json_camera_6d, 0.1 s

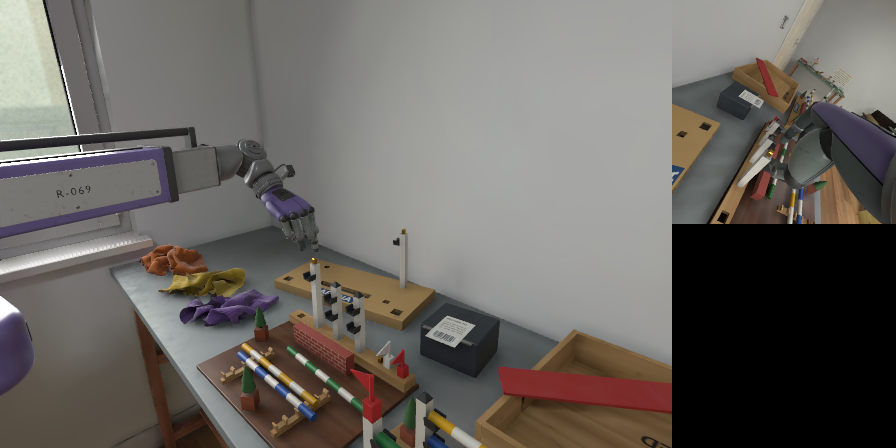R -59 44 830, 25 93 25, 64 3 -76, 12, tips 15 26 122, 15 70 123, 6 36 87, -9 31 78, -18 32 70. Base. Camera 512, -4 -95 -30
{"arm": {"position": [-0.059, 0.044, 0.830], "rotation": [0.722, -0.356, 0.593, 0.644, 0.032, -0.765], "gripper": 0.012, "thumb": [0.015, 0.026, 0.122], "index": [0.015, 0.070, 0.123], "middle": [0.006, 0.036, 0.087], "ring": [-0.009, 0.031, 0.078], "little": [-0.018, 0.032, 0.070]}, "base": [0.000, 0.000, 0.000]}

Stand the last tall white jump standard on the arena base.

{"arm": {"position": [-0.058, 0.047, 0.830], "rotation": [0.722, -0.355, 0.594, 0.644, 0.032, -0.764], "gripper": 0.012, "thumb": [0.015, 0.026, 0.122], "index": [0.016, 0.070, 0.123], "middle": [0.006, 0.036, 0.087], "ring": [-0.009, 0.031, 0.077], "little": [-0.018, 0.032, 0.070]}, "base": [0.000, 0.000, 0.000]}
